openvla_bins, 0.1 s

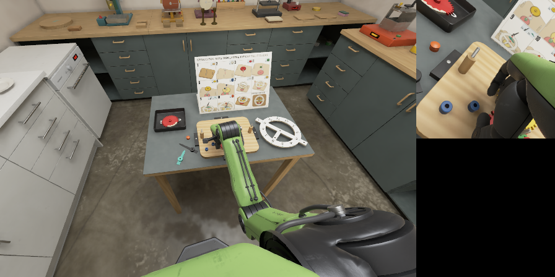R 35 16 774, 0 61 79, -20 -77 60, 18, tips 17 24 106, 17 70 108, 6 44 74, -10 40 66. Base. Camera 669, 0 -61 -79

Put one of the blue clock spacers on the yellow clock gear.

127 130 132 128 127 127 48 128 128 128 128 128 128 128 128 128 128 128 128 128 128 128
